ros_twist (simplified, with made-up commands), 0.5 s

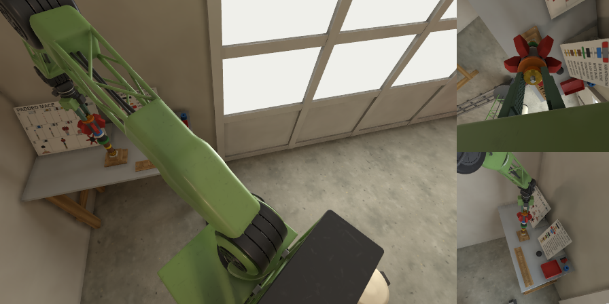R 1011 107 347, 0 0 -100, 71 -70 0, 30. Base. Camera -7 143 1066, 43 -42 -80, -70 -71 0

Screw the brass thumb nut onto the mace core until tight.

twist: {linear: {x: 0.000, y: 0.000, z: 0.000}, angular: {x: 0.00, y: 0.00, z: 0.00}}
gripper: {position: 0.045}
cmd_vel: {linear: {x: 0.000, y: 0.000}, angular: {z: 0.000}}
